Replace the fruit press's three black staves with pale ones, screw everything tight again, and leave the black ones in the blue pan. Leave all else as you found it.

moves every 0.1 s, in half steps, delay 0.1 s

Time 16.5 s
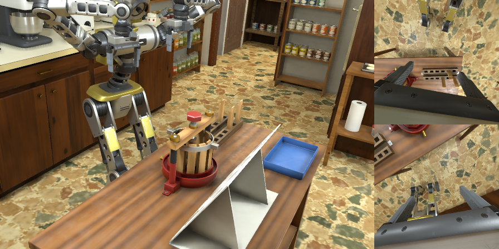C526 R444608589500600500430500429110e372555596 L495600648500600500570500571110e529557711

hold
B500500497
B500500489
B500500478
L499500499 B500500467
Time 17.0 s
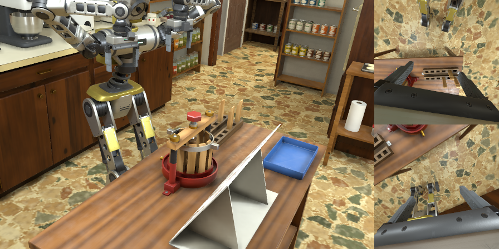C526 R442608589500600500428500430110e371555597 L494600646500600500572500570110e529557709

R497500500 B500500457
B500500448
B500500440
L498500499 B500500433
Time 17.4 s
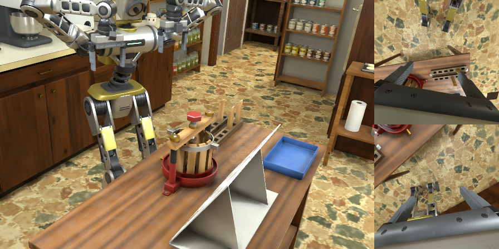C526 R427608588500600500419500441110e359556604 L487600637500600500580500559110e530557696

R498500499 B500500427
B500500423
B500500421
B500500420
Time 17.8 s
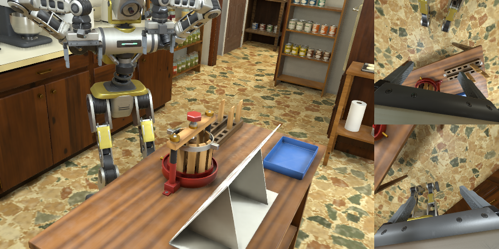C526 R403608590500600500408500460110e340556620 L472600625500600500592500540110e527557674

B500500421
B500500423
B500500427
B500500432
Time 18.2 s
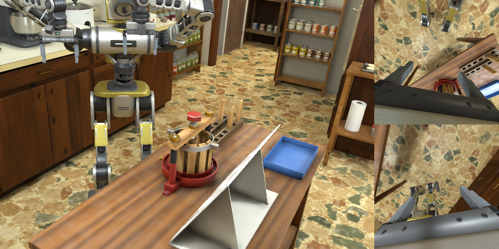C526 R378608598500600500402500482110e325556642 L454600616500600500598500518110e519557651

B500500439
B500500447
R502500500 B500500456
L502500500 B500500466
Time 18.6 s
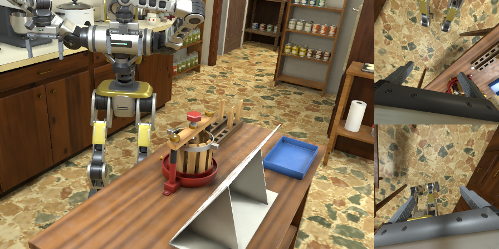C526 R362608608500600500400500500110e317556662 L440600612500600500600500500110e509557634

B500500476
B500500487
R502500498 L502500500 B503500494
B512500490
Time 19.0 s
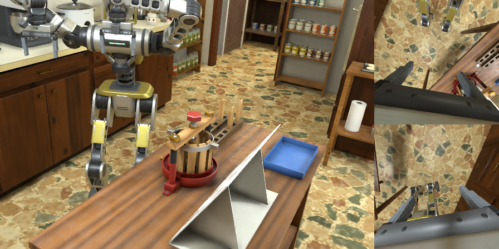C526 R357608612500600500400500506110e314556671 L434600612500600500600500494110e504557628

B525500479
R498502496 B539499466
B550498457
R498502498 B557497450
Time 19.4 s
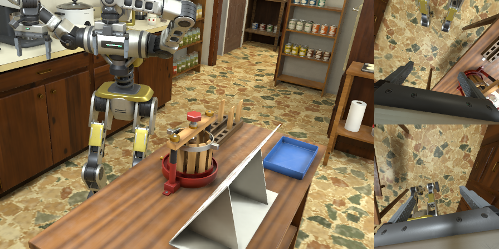C526 R348608604500600500401500515110e311555666 L426600596500600500599500485110e496557605

L498500498 B561497446
R498500500 B563497444
L498500500 B562497446
B558497450
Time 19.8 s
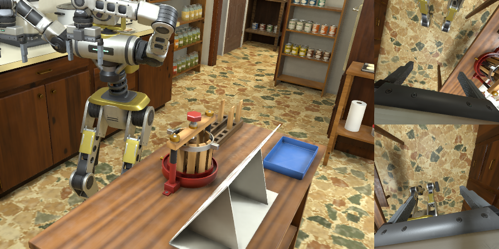C526 R332608592500600500404500529110e306556660 L408600573500600500596500471110e482557578

B550498456
B540498464
B528499475
B515500486
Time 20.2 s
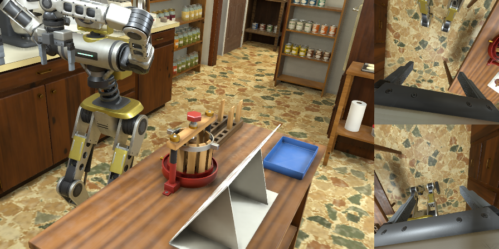C526 R317608584500600500409500541110e299556654 L390600556500600500591500459110e462557549

R503498501 L503500503 B505500497
B501500507
B502500515
B505500521
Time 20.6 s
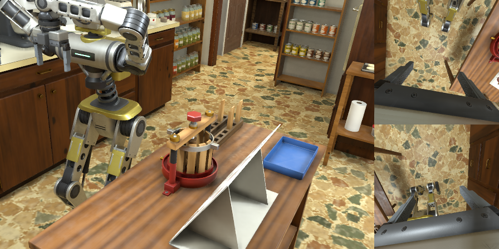C526 R317608582500600500409500541110e298555652 L389600555500600500591500459110e459557544

R501502497 L501500497 B508500527
B510500534
B511501541
B513501547
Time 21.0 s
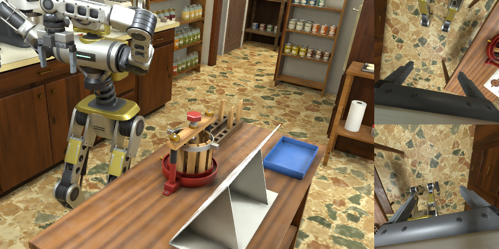C526 R321608571500600500405500533110e296555641 L395600550500600500595500468110e465557546

B514501553
R500500498 B515500559
B517501564
L502500500 B518501568
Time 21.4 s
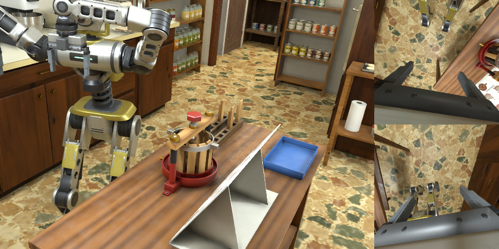C526 R331608551500600500401500517110e295555617 L408600543500600500599500484110e477557550

R502500498 B519501572
B519501576
B520502579
B521502581
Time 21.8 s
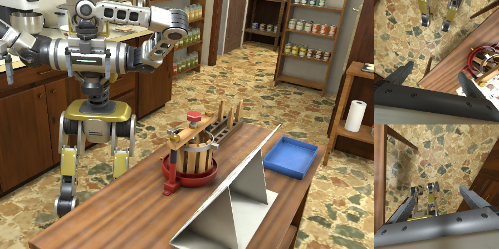C526 R349608528500600500400500495110e299555585 L426600536500600500600500506110e492557559

B522502583
B522501585
B522501585
B522502585
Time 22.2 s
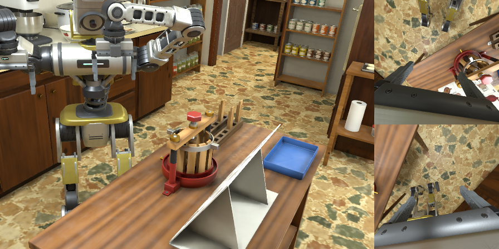C526 R375608507500600500405500470110e313555551 L448600535500600500595500530110e506557572

B522502585
B522502584
B522502582
B521501579
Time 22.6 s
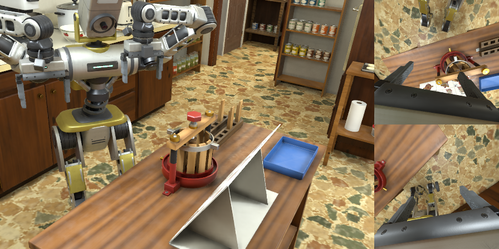C526 R410608492500600500417500444110e341555513 L472600539500600500583500556110e518557594

B520501576
B519501573
B518502570
B516501565
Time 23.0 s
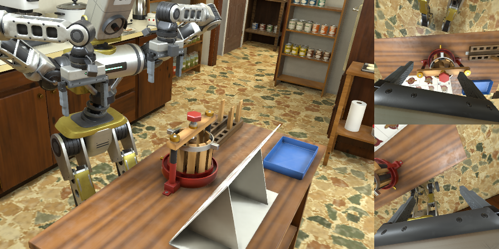C526 R436608488500600500429500429110e361555497 L488600546500600500571500571110e522557607

B515501560
B514501554
B513501548
L500500500 B511500542
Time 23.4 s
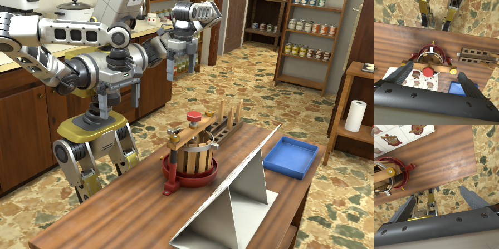C526 R460608489500600500443500418110e385555484 L500600555500600500557500582110e523557621

B509500536
R497500499 B508500529
B506500522
B504500515
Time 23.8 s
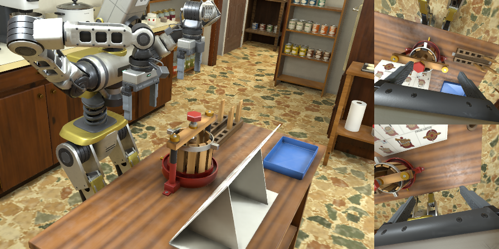C526 R474608491500600500452500412110e403555478 L507600561500600500548500588110e522557631

R497500499 L499500498 B502500508
hold
hold
hold
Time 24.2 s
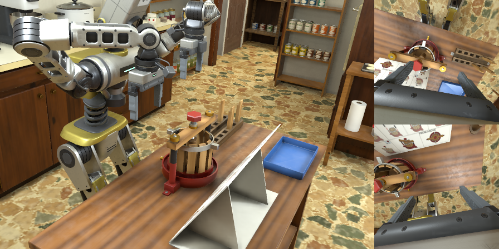C526 R475608491500600500453500412110e405555477 L508600562500600500547500588110e522557632

hold
E500502
E498519
E495546
E491574
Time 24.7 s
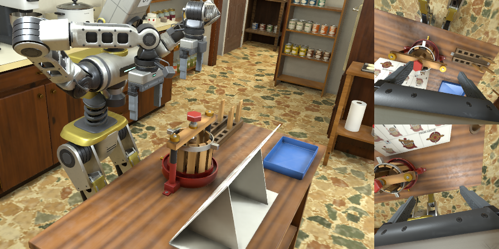C526 R475608491500600500453500412110e405555477 L508600562500600500547500588110e522557632

E490587
E491578
E494551
hold
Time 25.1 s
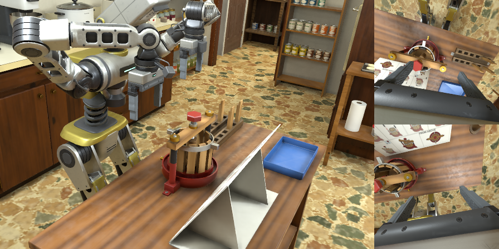C526 R475608491500600500453500412110e405555477 L508600562500600500547500588110e522557632

hold
hold
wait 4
R499500498500502500500
R498498496500506500500
